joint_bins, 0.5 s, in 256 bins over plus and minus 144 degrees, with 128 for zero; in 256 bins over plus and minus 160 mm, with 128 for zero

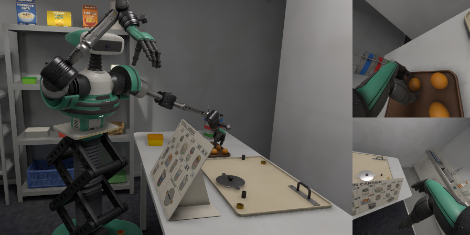R joints 113 33 -52 92 71 -115 49, 495 -136 1275, 0 0 -100, 100 0 0, 96, tips 15 -12 123, 21 106 124, 4 106 125, -13 107 122, -28 104 102. L joints 42 61 -40 79 30 -93 88, 476 556 784, -18 2 -98, -13 -99 0, 26, tips 15 -18 125, 15 -74 126, 6 -44 75, -10 -40 66, -21 -39 60. Torso joints 231. Base. Camera 1206 -971 1312, -55 81 -21, 82 57 3

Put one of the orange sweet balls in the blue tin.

128 128 128 128 128 128 128 255 128 128 128 128 128 128 128 128 128 128 128 128 128 128 128 128 128 128 128 128 128 128 14 128 122 127 128 135 127 128 128 126 128 128 126 128 128 126 128 128 128 128
